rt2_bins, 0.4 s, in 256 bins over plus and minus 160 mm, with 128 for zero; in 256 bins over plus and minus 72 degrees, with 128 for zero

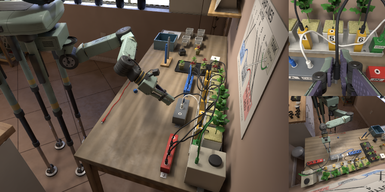R 757 -427 151, 78 -27 -56, -33 -95 1, 10. Base. Camera 610 -1104 724, 4 78 -63, 100 -6 -1

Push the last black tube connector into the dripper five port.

0 165 100 133 114 89 168 255 128 128 128
